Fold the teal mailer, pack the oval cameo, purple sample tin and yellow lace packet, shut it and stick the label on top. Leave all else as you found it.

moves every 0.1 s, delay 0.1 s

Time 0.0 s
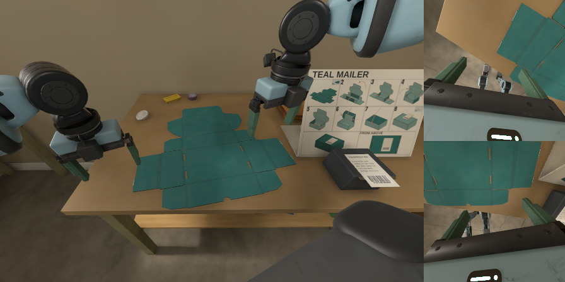C544 R539567329500600500592500540110e604494293 L437586309500600500591500541110e392531247 E476543

hold
B498498494
B491494479
B483488461
B478484448
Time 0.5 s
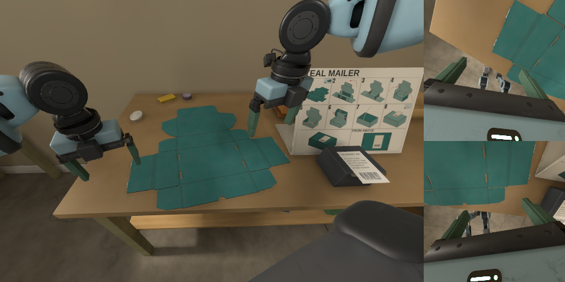C544 R539567329501600499592499540110e603494295 L438586309501600499591500541110e391531245 E476543

B476483444
B478484449
B484488462
B492494480
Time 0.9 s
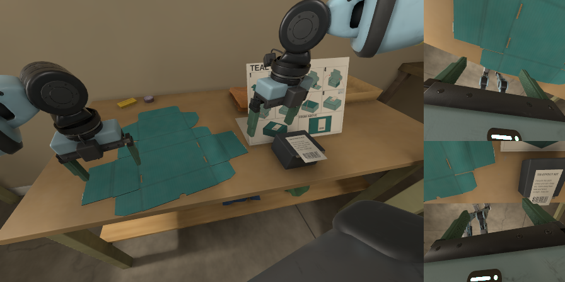C544 R539567329500600500591500540110e601494295 L437585309500600500591500541110e390531246 E476543

hold
hold
hold
hold
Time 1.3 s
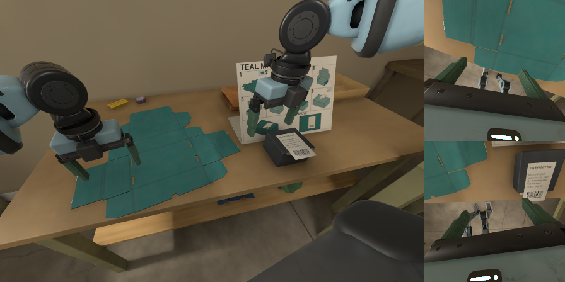C544 R539567329501600500592500540110e605494293 L437586309500600500591500541110e393531247 E476543

hold
hold
hold
E504501
E523505
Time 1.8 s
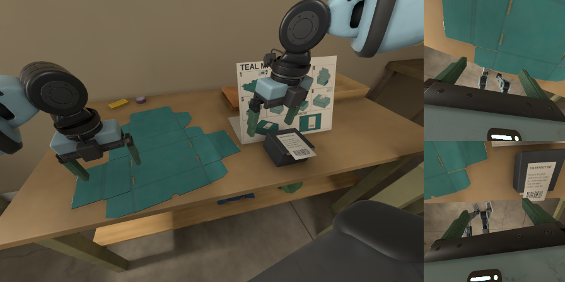C544 R539567329500600500592500540110e604494293 L437586309500600500591500541110e392531247 E476543

E552510
E577515
E584516
E569513
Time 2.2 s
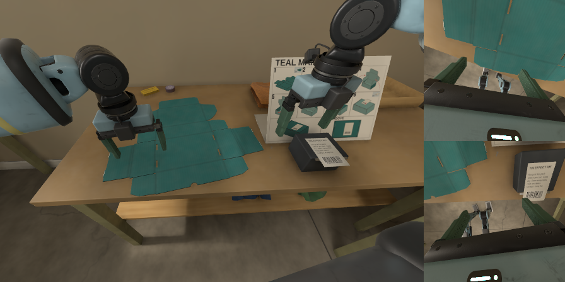C547 R564565316500600499599500514110e618493264 L461584324500600500599500515110e401530276 E492546

hold
hold
hold
hold
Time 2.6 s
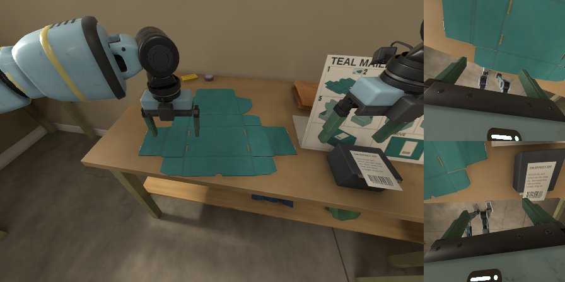C548 R576565306500600499600500500110e622492247 L475584329500600499600500501110e409530290 E500548

hold
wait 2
L491502517504500500478
L482504533507500500460
L478506539508500500462
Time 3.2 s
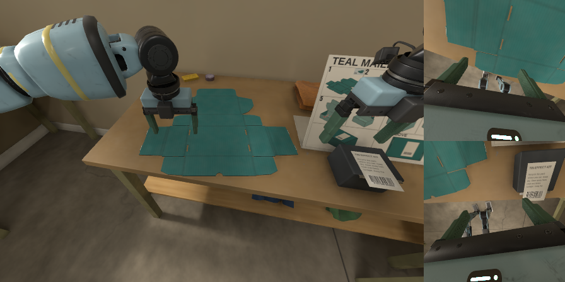C548 R576565306500600499600500500110e622492247 L471585336500600505600500501090e408531290 E500548

L478505539508500500460
L479504540509500500468e497503499
L479504540509499500461e500500500
L479505539509499500500
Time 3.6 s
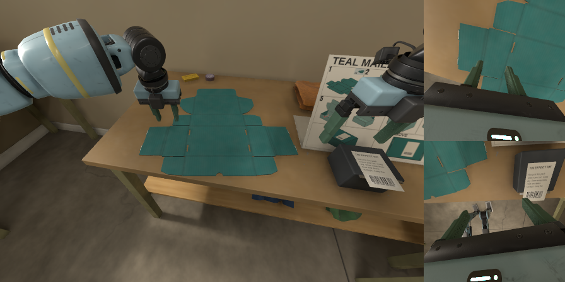C548 R576565306500600499600500500110e622492247 L462587353500599517600500501033e407532290 E500548

L479505539509500500468
L479506539509500500500
L481504536508500500500
L488502522505500500500
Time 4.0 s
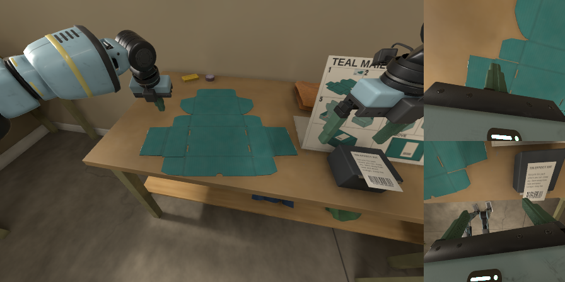C548 R576566306500600499600500500110e622493247 L453590368500596528600500501000e408535290 E500548

L496500507
hold
hold
hold
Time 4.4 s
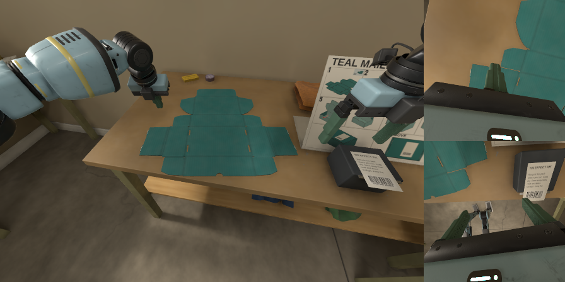C548 R576565306500600499600500500110e622493247 L451590371500595531600500501000e408536291 E500548

R501500500
R504498501501501501500
R508497503502502501500
R512495504502503502500
R515494504503504502500e508504488
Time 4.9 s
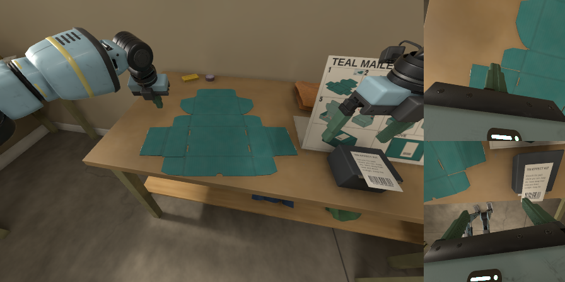C548 R578565307499600501600501498110e623493246 L451590371500595531600500501000e408536291 E500548

R519493505504504503500e509504485
R523492506505505504500e512506482
R526492505506506504500e514509481
R529493505506506505500e515511479
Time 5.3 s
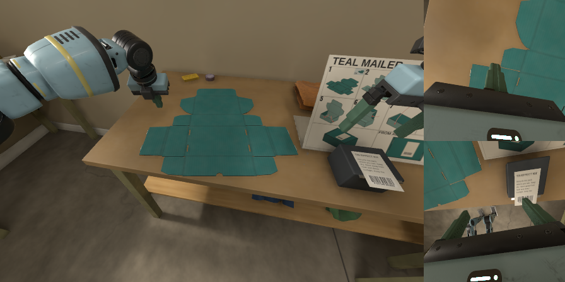C548 R587561309494599508599507491110e627495240 L451589371500595531600500501000e408536291 E500548

R532493505506506506500e516514478
R533494504506507506500e517517478
R534496503507507507500e517521478
R534499503507507508500e517524478
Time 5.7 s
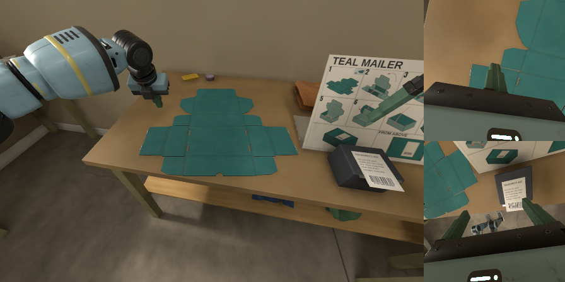C548 R601558311486597518597518483110e635501230 L451589371500595531600500501000e408536291 E500548

R533503503507506509500e517529480
R530507503508505509500e516532482
R527511504507504510500e514535485
R523514506507503510500e512538490
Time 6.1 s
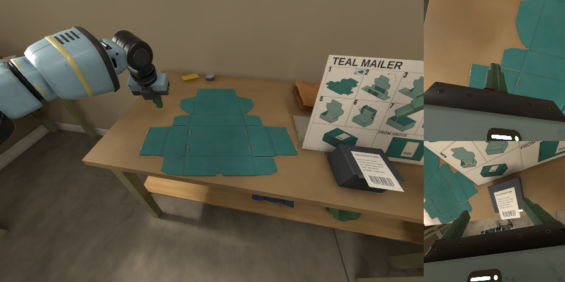C548 R616561313472591532591536478110e644518220 L451589371500595531600500501000e408536291 E500548

R518518509507503510500e510540494
R511520512507501510500e508542498
R504523515506499510500e505541505
R497524519506498510500e502543511 Le500497501
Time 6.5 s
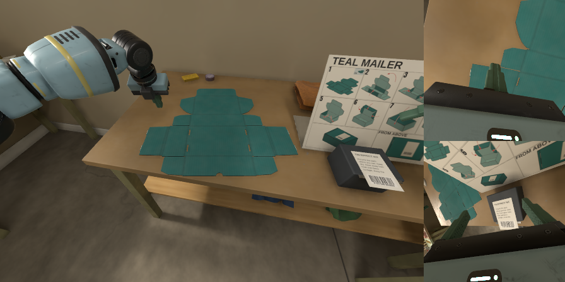C548 R621568317461582541584550480110e647532219 L451589371500595531600500501000e408536291 E500548

R490525522506497510500e500541516
R483524525505495508500e496537522 L500499501
R477526528503495506500e492537530
R473530530500496504500e489532534
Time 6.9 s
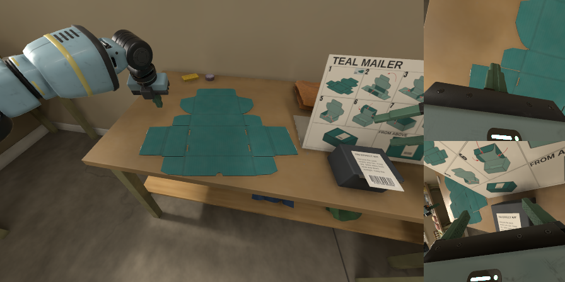C548 R615578328447573544577563489110e646550226 L451589371500595531600500501000e408535291 E500548

R470533530496497502500e486526537
R467532530494498499500e482523541
R464530530493497496500e479517542
R460531529493496494500e476513544
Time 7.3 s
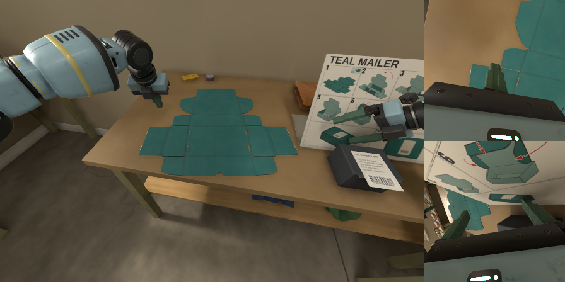C548 R602591341445575537577562489110e640562242 L451589371500595531600500501000e408536291 E500548

R458526530494496493500e473509545
R458519529495496491500e472502543
R461511527496496489500e471496541
R464505524498496488500e471492538
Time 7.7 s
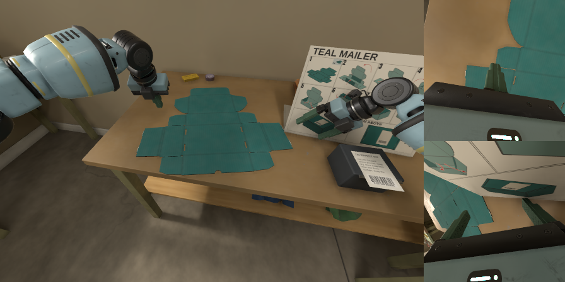C548 R585600353454585526586550489110e629565262 L451589371500595531600500501000e408535291 E500548

R467499523499496487500e471488534
R471494522500497486500e471486530
R475491520502497486500e473483527
R478489518503497487500e476482522
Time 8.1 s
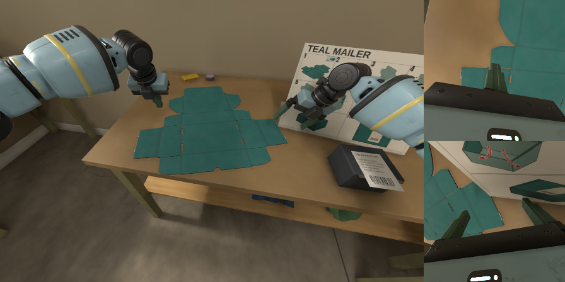C548 R571599363471593523595531493110e615560277 L451589371500595531600500501000e408535291 E500548

R482488516503498487500e478482518
R485488513503498488500e480484515
R488487511503498489500e482485512
R490488509503498490500e485486509
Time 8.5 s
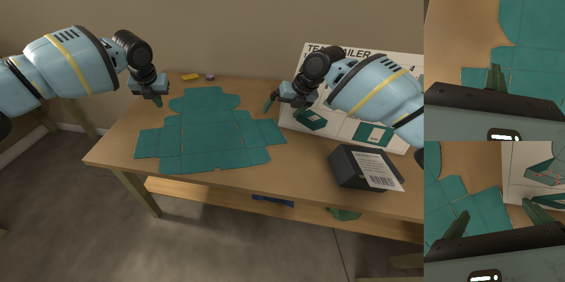C548 R563594369488596527599513498110e605552285 L451589371500595531600500501000e408535291 E500548

R492489508503498492500e488488507
R494492506502498494500
R496494504502499496500
R497497502501499497500
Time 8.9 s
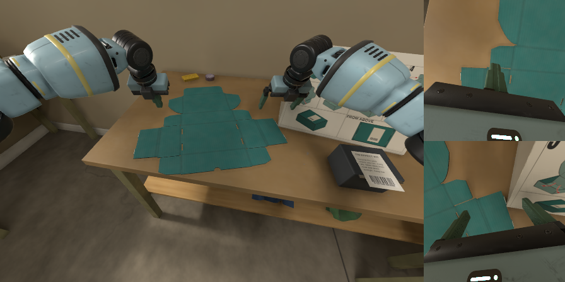C548 R560590372498595530600502501110e599547289 L451589371500595531600500501000e408535291 E500548

hold
R500499500500500500500
hold
hold
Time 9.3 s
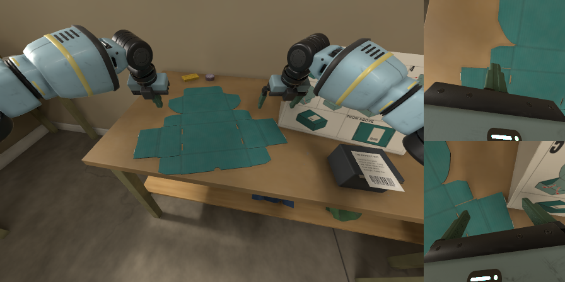C548 R559589372500595531600500501110e598546289 L451589371500595531600500501000e408535291 E500548

R498493481 L497497490502508493512
R495486462 L493495479504517486517
R494482453e530494483 L489492473505520483500
R494483456e525491485 L491492473505520483511
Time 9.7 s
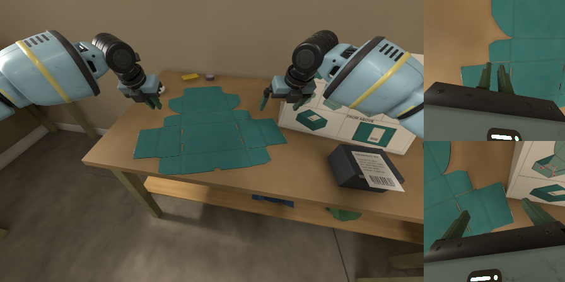C548 R558585362500595531600500501110e605546286 L449588365517593533598487485017e398537286 E500548

R497490473e514495491 L492493474505520483500
L492493473504520483508
L491490473505520483500
L490492472505520483509
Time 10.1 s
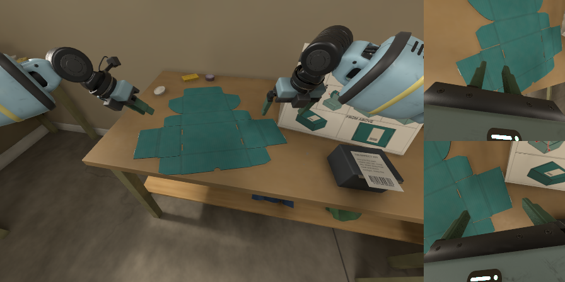C548 R557582353500595531600500501110e611544282 L445584352553580529580464452034e377546270 E500548

L490491472504520483500
L490491472504520483509
L490491472505520483500
L489491471505520483508e490511484
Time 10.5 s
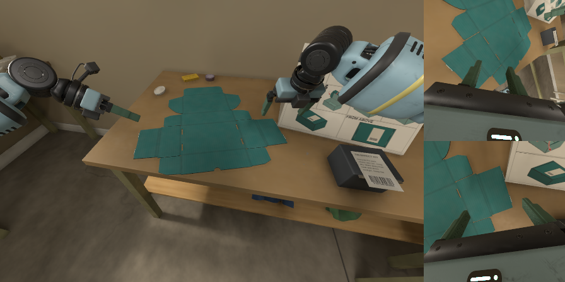C548 R557582353500595531600500501110e611544282 L441580340578561514552451430052e370553261 E500548

L489490470505520483500e493508489
L489490472505519484500
L493494483503512490500
hold
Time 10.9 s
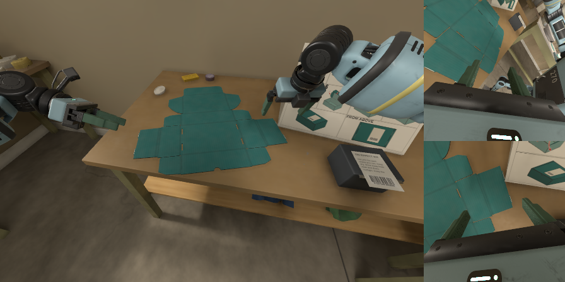C548 R557582353500595531600500501110e611544282 L437576329590543497522448417060e368556256 E500548

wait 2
L500500500
hold
B502500497
B506498488
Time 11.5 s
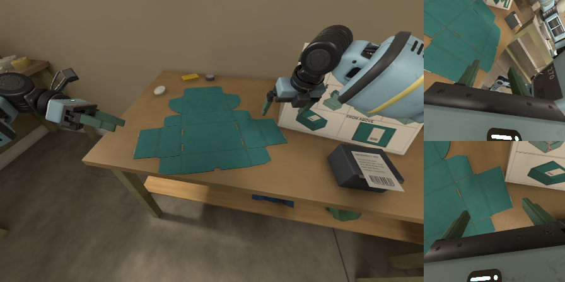C548 R557582353500595531600500501110e611544282 L437576329590543496521448417060e368556257 E500548

B513495474
B519492461
B525489449
B530487440
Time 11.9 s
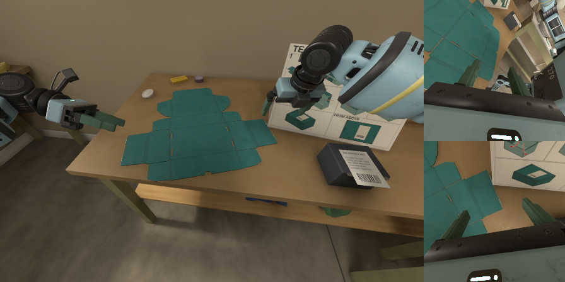C548 R557582353500595531600500501110e614544281 L437576329590543496521448417060e370556261 E500548

B533485433
B535484428
B536483425
B536483426
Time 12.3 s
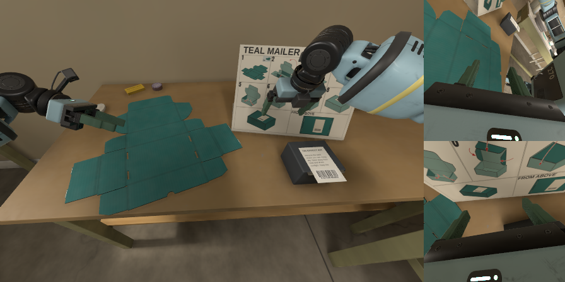C548 R557582353500595531600500501110e612544282 L437576329590543496521448417060e368556257 E500548

B534484429
B531486435
B528488442
B523490452
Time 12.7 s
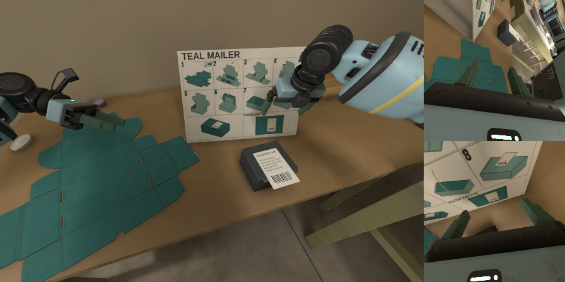C548 R557582353500595531600500501110e614544281 L437576329590543496521448417060e370556261 E500548

B518493464
B511495477
B505498490
R499499498
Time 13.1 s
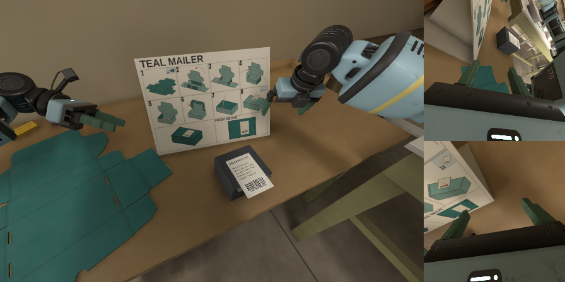C549 R557582352500595531600500501110e611544282 L437576329590543496521448417060e368556256 E500548

hold
hold
hold
L504500518500501500500
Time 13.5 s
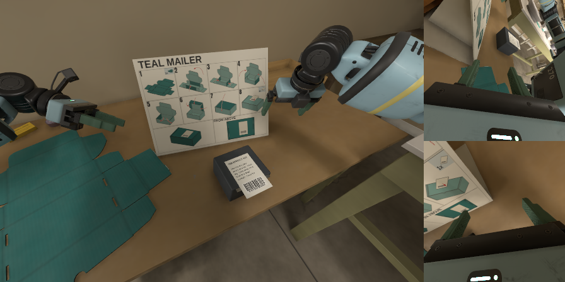C548 R557582352500595531600500501110e611544282 L437576329590543496521448417060e368556257 E500548

L507500536
L509500543500502500500
L508501540
L506500524500501500500
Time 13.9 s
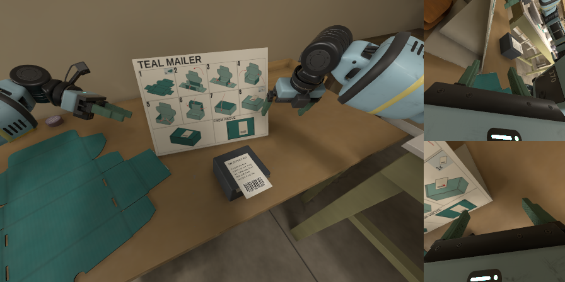C548 R557582352500595531600500501110e611544282 L439576341590543494519448417060e377557268 E500548

hold
L499500501
hold
hold
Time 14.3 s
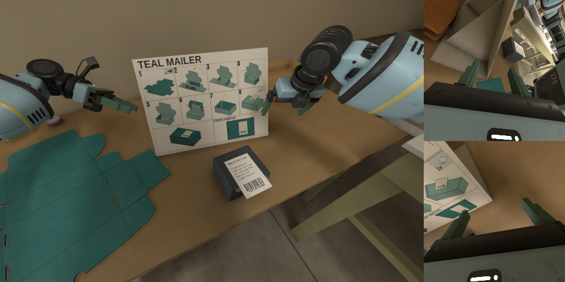C548 R557582352500595531600500501110e611544282 L440576347590543493519448417060e384557275 E500548

R497498491 L510505499500499500497e498500498
R494496482 L519510498500498500493
R493495479 L523512498500498500500
R493495480 L523513499501497500497
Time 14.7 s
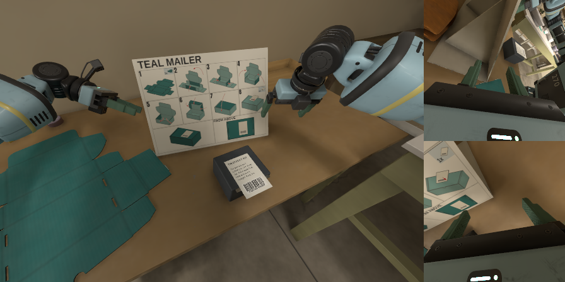C548 R556581349500595531600500501110e613544281 L444578347590543495520448417053e383557274 E500548

R493496480 L523512498
R493496480 L520512498500498500460
R494496480 L513507499500498500460
R494495480 L505502500500499500464
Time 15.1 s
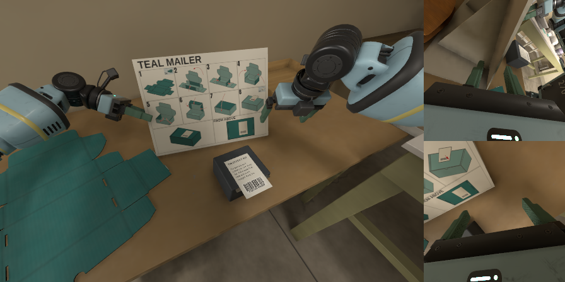C548 R553579340500595531600500501110e615544280 L454584346590543498522449417036e384561273 E500548

R493495479
R493495481 L501500499
R496497489 L506501496500499500500
L513500492499497501500e493498494
